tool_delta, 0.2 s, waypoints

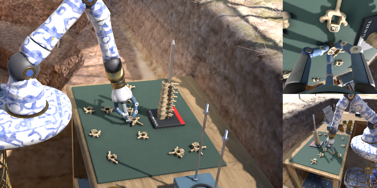R 10 1083 1590, 30 94 -14, 86 -33 -39, 23, tips 0 -11 145, 21 11 146, -21 11 146. Base. Camera 1110, 3 52 86, 100 -6 0

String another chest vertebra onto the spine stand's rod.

R500507480500500500485t500508496i485492493m515493493 B500500500
